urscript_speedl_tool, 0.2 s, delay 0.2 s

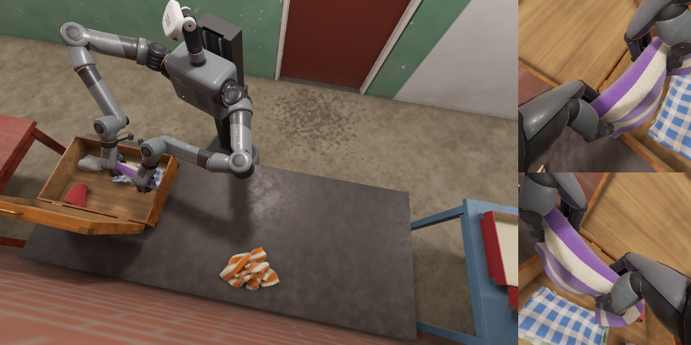R -602 1038 451, 0 100 -1, -23 0 -97, 18, tips 17 28 123, 25 63 125, 6 63 124, -14 58 121. L -469 1035 384, 0 100 0, 63 0 78, 18, tips 17 -29 124, 25 -62 125, 6 -64 124, -14 -58 121. Base. Camera 1999, 2 92 39, 100 -3 0

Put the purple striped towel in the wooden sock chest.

speedl(in_tool([-0.105, 0.098, 0.009, -0.03, 0.00, -0.23]), a=5) # right
rq_move(210) # right
set_thumb([0.000, 0.000, 0.000]) # right
set_index([0.000, 0.000, 0.000]) # right
set_middle([0.000, 0.000, 0.000]) # right
set_ring([0.000, 0.000, 0.000]) # right
speedl(in_tool([0.058, -0.100, 0.005, 0.07, -0.02, -0.23]), a=5) # left
rq_move(213) # left
set_thumb([0.000, 0.000, 0.000]) # left
set_index([0.000, 0.000, 0.000]) # left
set_middle([0.000, 0.000, 0.000]) # left
set_ring([0.000, 0.000, 0.000]) # left
set_base([0.000, 0.000, 0.00])
